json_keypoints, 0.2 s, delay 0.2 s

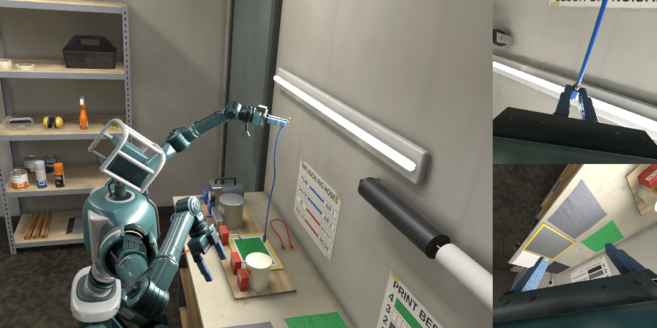R 306 -344 326, 39 -27 -88, 56 83 -1, 110. L 669 116 641, 90 -41 -13, 41 91 0, 16. Base. Camera 37 -1402 1137, 28 88 -39, 96 -28 7
{"right": {"points": [259.4, -312.1, 432.0, 269.8, -398.2, 326.7, 342.6, -290.5, 326.0]}, "left": {"points": [560.3, 164.7, 657.0, 676.0, 131.9, 641.1, 661.4, 99.5, 641.1]}, "base": [0.0, 0.0, 0.000]}

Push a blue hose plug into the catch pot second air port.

{"right": {"points": [259.2, -311.9, 432.0, 269.7, -398.0, 326.7, 342.4, -290.3, 326.0]}, "left": {"points": [560.4, 165.1, 657.0, 672.9, 125.2, 641.1, 664.6, 107.0, 641.1]}, "base": [11.7, -53.1, 0.083]}
